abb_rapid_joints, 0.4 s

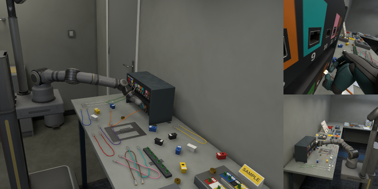R joints -124 -77 -117 61 64 -53 -57, 639 -351 82, 53 -4 -85, 0 -100 5, 3, tips 16 27 91, 15 47 92, 6 38 52. Torso joints 587. Base. Camera 16 -1530 706, 43 83 -36, 90 -44 5
MoveAbsJ [-123.8,-77.1,-116.8,60.8,64.3,-52.9,-57.4], vmax, fine, tool0;
g_MoveTo 2.6;
Set_thumb [16.1,27.5,91.0];
Set_index [15.4,47.4,91.6];
Set_middle [5.5,38.1,52.3];
Set_torso [586.7];
Set_base [0.0,0.0,0.0];

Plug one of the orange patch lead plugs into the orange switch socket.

MoveAbsJ [-124.9,-76.9,-118.8,60.5,63.4,-52.2,-52.8], vmax, fine, tool0;
g_MoveTo 0.0;
Set_thumb [17.0,34.8,86.9];
Set_index [16.9,40.0,87.8];
Set_middle [5.5,37.6,52.6];
Set_base [0.1,0.2,0.0];
